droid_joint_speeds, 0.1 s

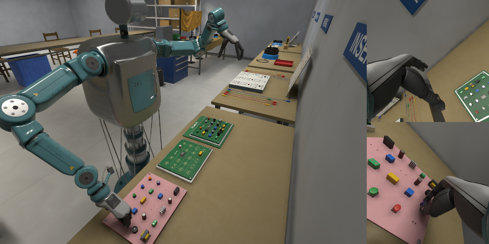R joints 29 80 -70 94 24 -15 64, 395 -486 18, 3 0 -100, 100 -2 3, 5, tips 15 31 124, 16 58 127, 6 43 74. L joints 78 60 -33 109 70 -105 34, 471 349 448, 0 0 -100, -100 0 0, 96, tips 15 12 123, 21 -106 124, 4 -106 125. Torso joints 386. Base. Camera 754 -714 682, -40 75 -53, 88 48 1

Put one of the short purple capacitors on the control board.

[0.00, 0.00, 0.00, 0.00, 0.00, 0.00, 0.00, 1.00, -0.001, 0.042, -0.005, 0.000, -0.025, -0.009, 0.010, 0.000, -0.010, 0.00, 0.00, 0.00, 0.00, 0.00, 0.00, 0.00, 0.00, 0.000, 0.000, 0.000, 0.000, 0.000, 0.000, 0.000, 0.000, 0.000, 0.000, 0.000, 0.000, 0.00]
